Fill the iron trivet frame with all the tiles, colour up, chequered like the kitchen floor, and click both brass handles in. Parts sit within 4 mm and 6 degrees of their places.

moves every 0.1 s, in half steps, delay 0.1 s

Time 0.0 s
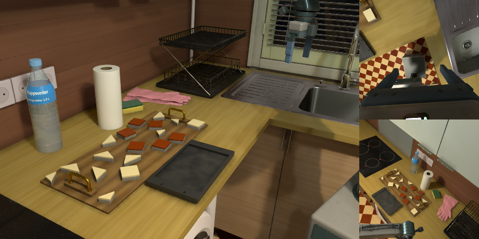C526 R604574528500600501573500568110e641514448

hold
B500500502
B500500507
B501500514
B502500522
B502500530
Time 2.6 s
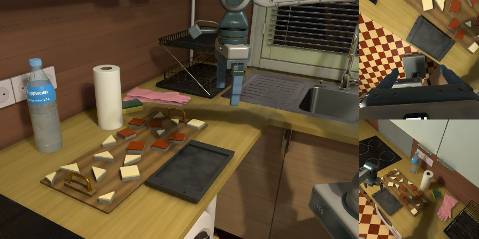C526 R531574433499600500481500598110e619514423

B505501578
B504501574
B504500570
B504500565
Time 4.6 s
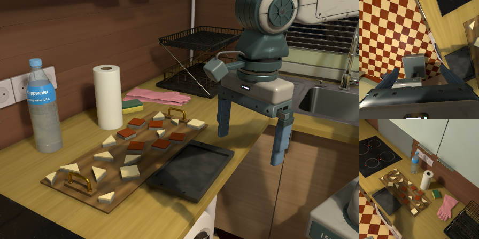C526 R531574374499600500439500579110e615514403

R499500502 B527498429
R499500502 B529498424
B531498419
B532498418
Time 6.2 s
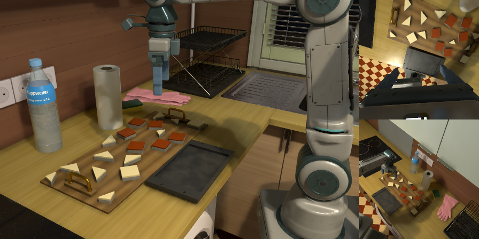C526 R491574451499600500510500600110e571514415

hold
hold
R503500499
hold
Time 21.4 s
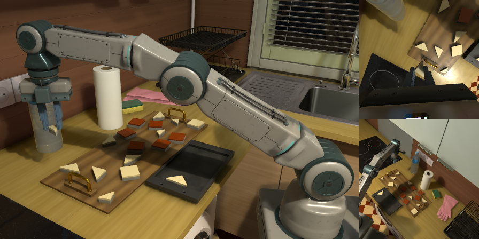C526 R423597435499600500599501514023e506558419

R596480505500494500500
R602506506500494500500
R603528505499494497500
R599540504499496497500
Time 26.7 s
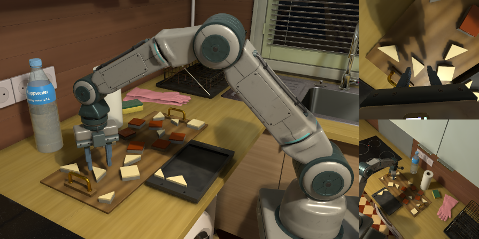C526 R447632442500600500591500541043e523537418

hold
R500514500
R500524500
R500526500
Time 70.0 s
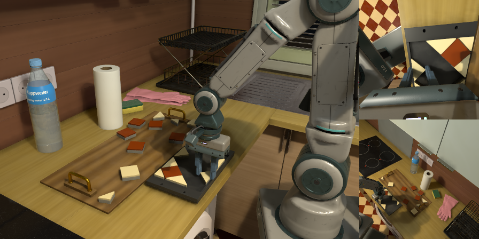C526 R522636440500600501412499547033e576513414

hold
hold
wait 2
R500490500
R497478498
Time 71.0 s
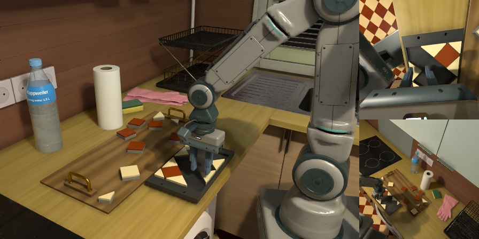C526 R518631438500600501414499550032e577513412

R408488464500518500500
R407492463500518500500
R407496463499518502500
R407498463499516502500
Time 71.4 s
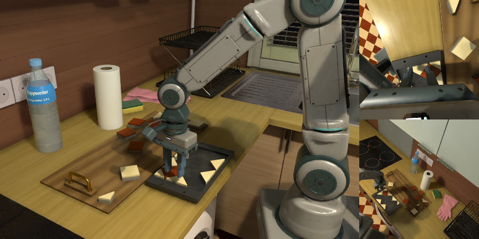C526 R497628430500600501421499562032e567515415

R407500463499516502500
R407502463500518500500
R407504463500518500500
R408506464500516500500
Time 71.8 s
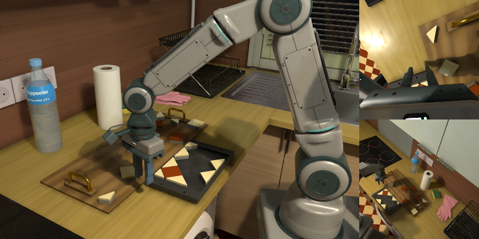C526 R478628422500600501430500571032e552519417

R418510468499516502500
R429512473499518502500
R449512480499516502500
R466512486502512501500
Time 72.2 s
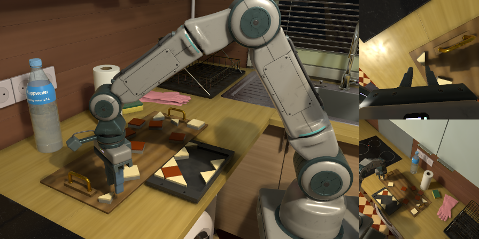C526 R461631415500600500439500580032e538526416

R485508494502508501500
hold
hold
hold
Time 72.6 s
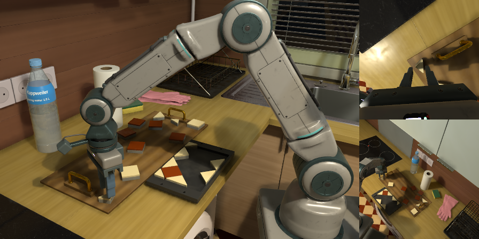C526 R458632414500600501443499582032e534529415

R500514500
R499526502500502500500
R499526502
R500516500
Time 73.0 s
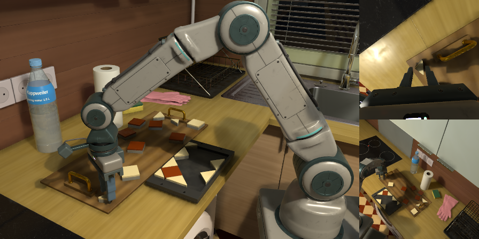C526 R458635415500600501444499583032e533529415

R501508498
R498504499
hold
R500500500
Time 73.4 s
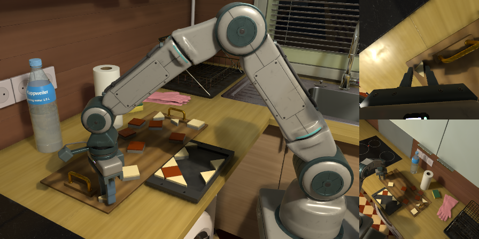C526 R458637414500600501444499583032e532530415

R502500501500500500468
hold
R500500500
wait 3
R500486500
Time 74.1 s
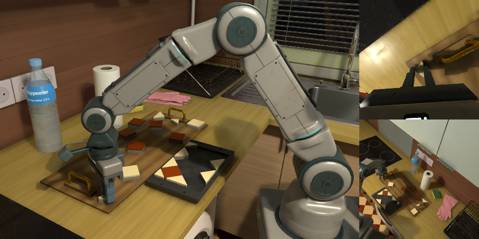C526 R458637414500600501444499583023e532530415

R502470501
R517462504500504500500
R537464506500508500500
R564470512500510500500
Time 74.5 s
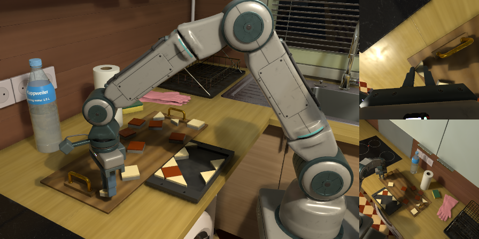C526 R460631415500600501446499584023e535528415

R583474517500510500500
R593482520498512499500
R596488519498512499500
R597494517500512500500
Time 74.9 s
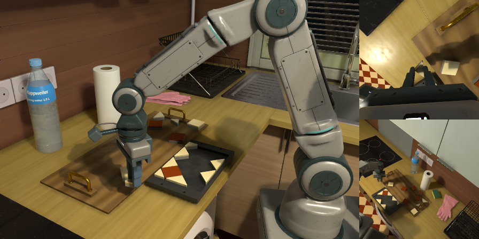C526 R477627418499600500452500588023e549521415

R599496519501512498500
R597500517501514498500
R594504518500514500500
R594510518500512500500
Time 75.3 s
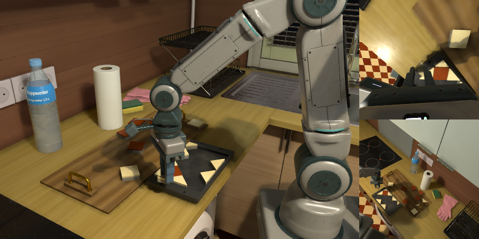C526 R498626422499600500461499592023e566515413

R589514519499510497500
R568516514499512497500
R543516508500510500500
R524512504500506500500
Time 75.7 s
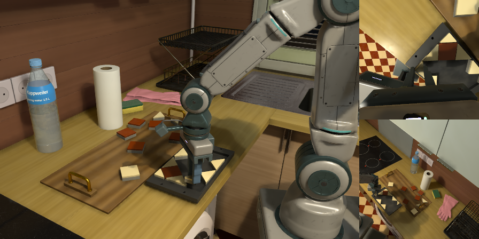C526 R514629426499600500469500595023e578513410

R511508502500504500500
hold
hold
hold
R498502499
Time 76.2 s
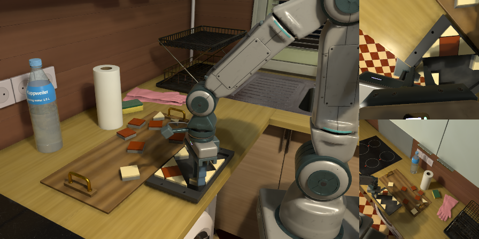C526 R516631426499600500471500596023e579513410

R498508499
R501520498
R501528498
R501524496
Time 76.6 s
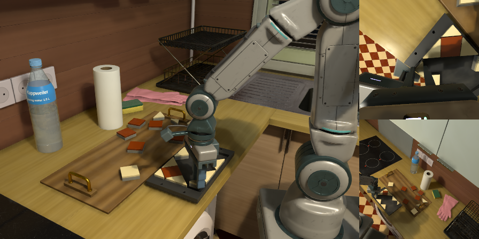C526 R516634426499600500471500596023e578513411

R502514494
hold
hold
hold
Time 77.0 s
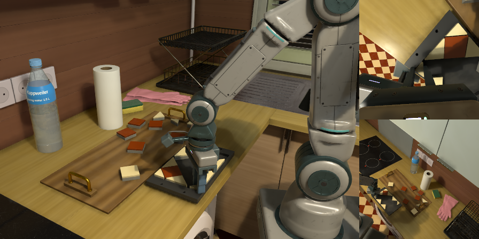C526 R516636425499600500471499596023e575513411

R500500500500500500510
R500500500500500500506
hold
hold
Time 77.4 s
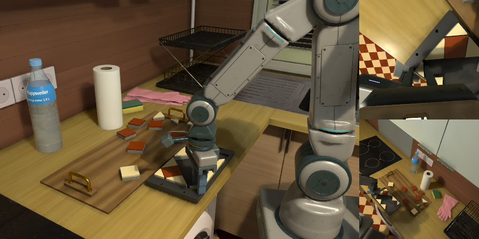C526 R516636425499600500471499596029e575513411

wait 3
R500490500
R498478503
R486474517500504500500
R470476533500508500529
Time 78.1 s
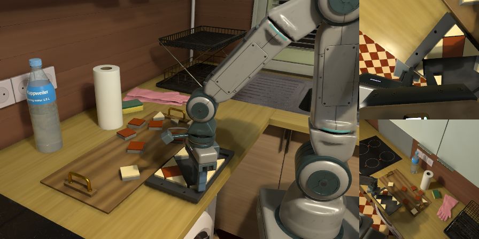C526 R516633425499600500471499596029e577513411

R451480554500512500500
R438484569500514500500
R432488579500514500500
R428492581500512500500
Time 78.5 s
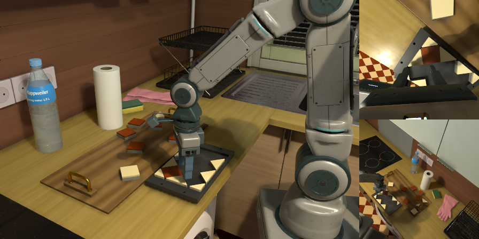C526 R505629437499600500480500598058e571514414

R427496583500512500500
R427498583500514500500
R428500584500514500500
R428502584502514501500
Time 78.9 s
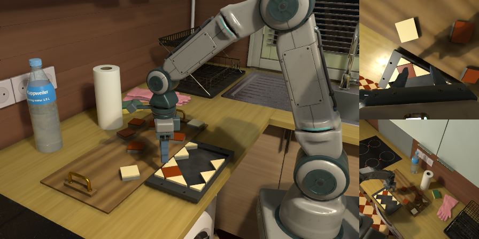C526 R490628455500600500489500599058e556519422

R427504583502514501500
R428508581502514501500
R436510573500514500500
R448512562500512500500
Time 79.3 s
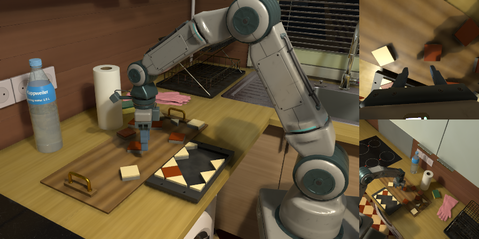C526 R475629472500600500499500600058e542527431

R462512545502512501500
R476512528502510501500
R489506512
R497502505
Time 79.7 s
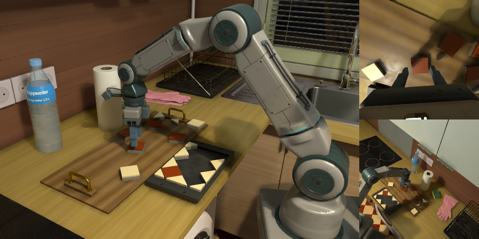C526 R468632480500600500507500600058e534534437

hold
hold
R500514500
R500526500500502500500
R500526500
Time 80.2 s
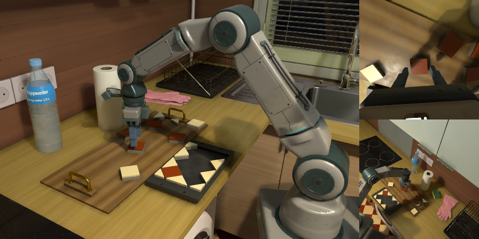C526 R467633481500600501507499600058e533535437

R500516500
R501508498
R500506500
R500502500
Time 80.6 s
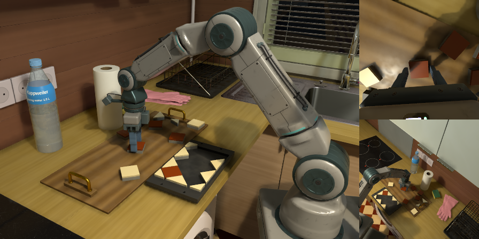C526 R467637481500600500508500600058e531536438

R500500500
R500498500500500500460
R500500500500500500460
R500500500500500500460
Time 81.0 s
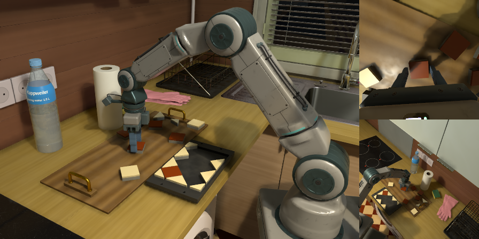C526 R467637481500600500508500600049e531536438

R500500500500500500490
R500500500500500500490
R500500500500500500490
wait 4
R500486500
R503472499500498500500
R514462493500494500500
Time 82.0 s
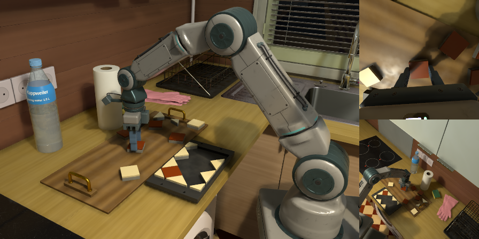C526 R467635481500600500508500600049e532536438

R528460483500490500500
R550464469500486500500
R569472460500484500500
R578482456500482500500
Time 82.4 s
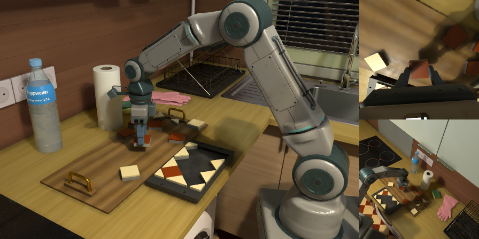C526 R475628476500600501500499600049e539530434

R579488455500482500500
R579496455498482499500
R579500455498482499500
R579508455498482499500
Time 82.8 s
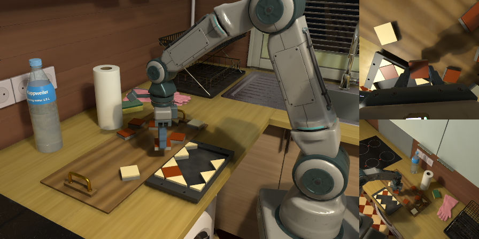C526 R492626467499600500487499599049e553521427

R575514457500482500500
R559518467500484500500
R536518479501486498500
R517514490499490497500
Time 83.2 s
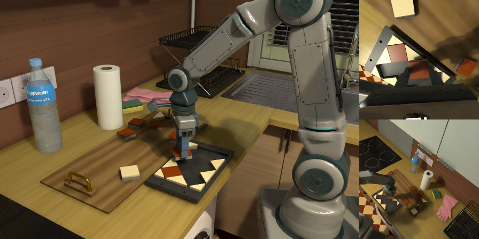C526 R506629459499600501475499597049e564516422

R506508495498494499500
hold
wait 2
R501502503
R501506503
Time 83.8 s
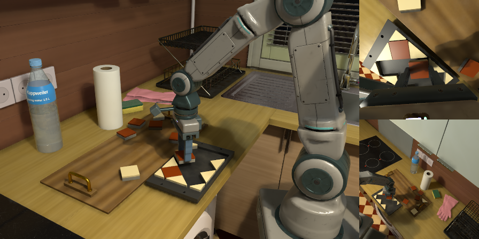C526 R507631458500600500471500596049e564516422

R499514502
R500520500
R497518501
R495510504
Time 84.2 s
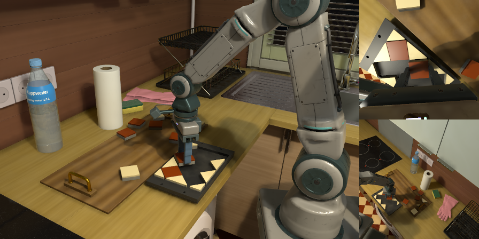C526 R507633458500600500471500596049e562517423

R493502503
hold
hold
hold
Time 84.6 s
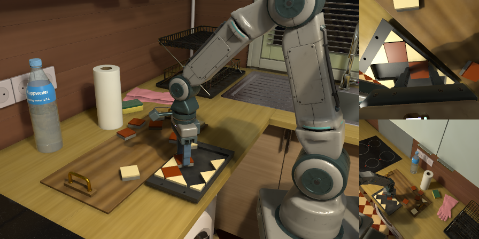C526 R506635459500600500471500596049e561517424

hold
R502500501502500501510
R500500500502500501506
R500500500500500500500
R500500500
hold
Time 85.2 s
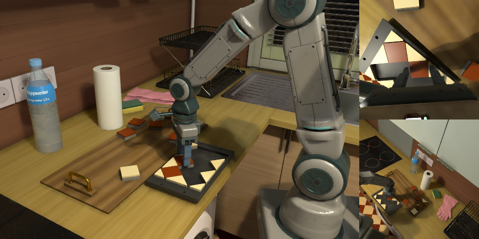C526 R506635459499600501471499596055e561517423

hold
R500490500
R499478504500502500500
R497472522500510500500
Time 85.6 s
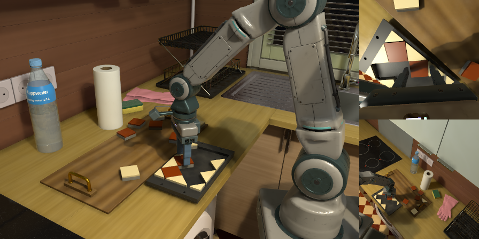C526 R506634459500600500471499596055e561517423

R494474544500518500503
R489482573500524500500
R488488593500526500500
R487494605500528500500
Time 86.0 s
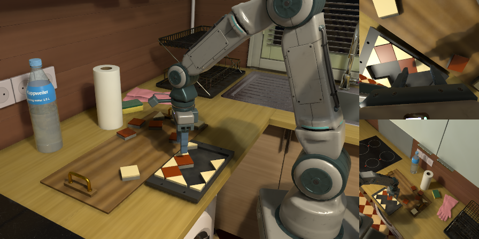C526 R505629470500600501484499599058e561518425

R485502608500528500500
R487508598500528500500
R490514583500528500500
R492516558502526501500
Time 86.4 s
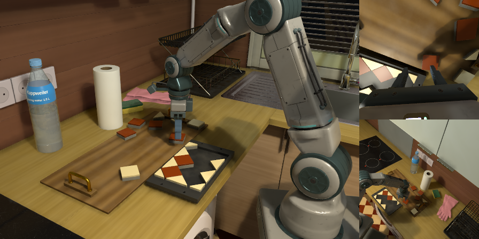C526 R502629489500600500502500600058e553523435

R495516535502522501500
R499510516
R499502504500504500500
hold
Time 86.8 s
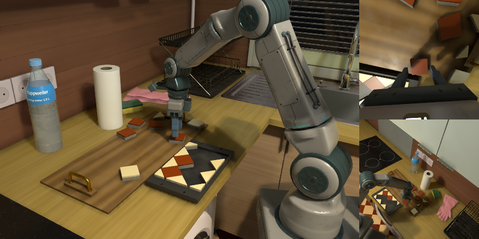C526 R501632498499600500517500598058e549527440

hold
R500514500
R500526500500502500500
R500526500
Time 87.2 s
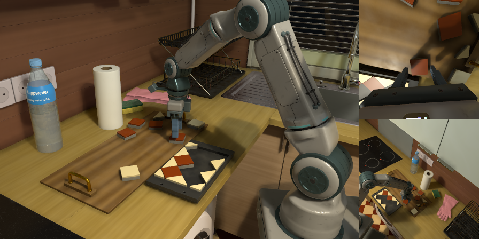C526 R501634498500600500518500598058e548527441

R500516500
R501508498
R500504500
hold
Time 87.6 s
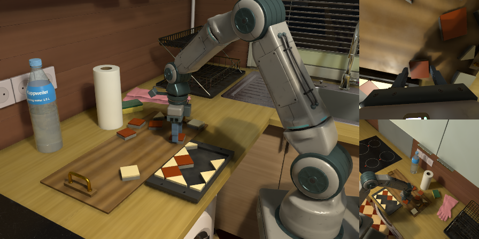C526 R501637498500600500519500598058e547528442

R500500500500500500460
R500500500500500500460
R500500500500500500460
R500500500500500500490
